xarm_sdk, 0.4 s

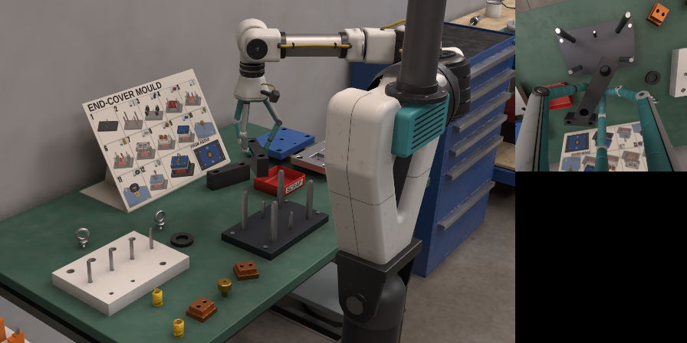R 552 -364 1032, 0 0 -100, 66 75 0, 17, tips 0 -33 198, 7 3 196, -2 3 197. Base. Camera -440 925 1735, 54 -73 -42, -79 -61 3
arm.set_servo_cartesian([551.6, -364.3, 1031.7, 179.9, -0.2, 139.0])
arm.set_gripper_position(82)
arm.move_thumb(0.0, -33.2, 198.2)
arm.move_index(6.9, 2.9, 196.5)
arm.move_middle(-1.6, 3.3, 197.1)
base.move(0.0, 0.0, 0.0)

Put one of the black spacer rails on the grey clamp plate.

arm.set_servo_cartesian([504.4, -391.6, 1033.5, 179.9, -0.3, 158.1])
arm.set_gripper_position(128)
arm.move_thumb(0.0, 6.4, 184.4)
arm.move_index(-5.7, -22.2, 185.5)
arm.move_middle(12.1, -26.1, 183.1)
base.move(0.1, 0.0, 0.0)
